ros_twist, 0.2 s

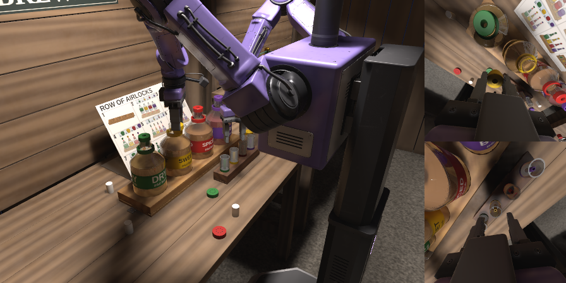R 354 -93 142, -1 0 -100, -62 -79 1, 51. L 432 124 259, 0 0 -100, 51 -86 0, 35. Base. Camera -190 795 671, 52 -72 -46, -81 -58 -1

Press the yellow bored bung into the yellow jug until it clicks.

right_twist: {linear: {x: 0.002, y: -0.003, z: -0.007}, angular: {x: 0.00, y: 0.00, z: 0.00}}
right_gripper: {position: 0.051}
left_twist: {linear: {x: 0.122, y: -0.102, z: 0.080}, angular: {x: 0.00, y: 0.00, z: 0.00}}
left_gripper: {position: 0.025}
cmd_vel: {linear: {x: 0.000, y: 0.000}, angular: {z: 0.00}}
